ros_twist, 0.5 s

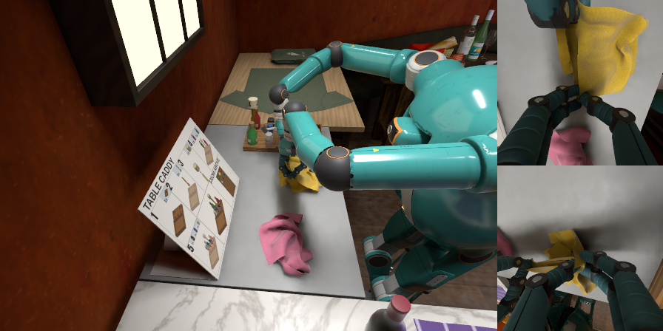R 465 -172 68, -17 32 -93, -6 -95 -32, 0, tips 0 -6 145, 12 7 145, -12 4 146. L 449 -61 80, -1 -1 -100, -100 -1 2, 0, tips 0 7 145, 12 -6 147, -12 -4 146. Base. Camera 484 719 711, 11 -78 -61, -99 -11 -4

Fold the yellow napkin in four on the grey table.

right_twist: {linear: {x: -0.032, y: 0.050, z: 0.177}, angular: {x: -0.09, y: 0.01, z: 0.02}}
right_gripper: {position: 0.000}
right_thumb: {thumb_x: 0.000, thumb_y: 0.000, thumb_z: 0.000}
right_index: {index_x: 0.000, index_y: 0.000, index_z: 0.000}
right_middle: {middle_x: 0.000, middle_y: 0.000, middle_z: 0.000}
left_twist: {linear: {x: -0.031, y: 0.049, z: 0.171}, angular: {x: -0.18, y: 0.00, z: 0.00}}
left_gripper: {position: 0.000}
left_thumb: {thumb_x: 0.000, thumb_y: 0.000, thumb_z: 0.000}
left_index: {index_x: 0.000, index_y: 0.000, index_z: 0.000}
left_middle: {middle_x: 0.000, middle_y: 0.000, middle_z: 0.000}
cmd_vel: {linear: {x: 0.000, y: 0.000}, angular: {z: 0.000}}
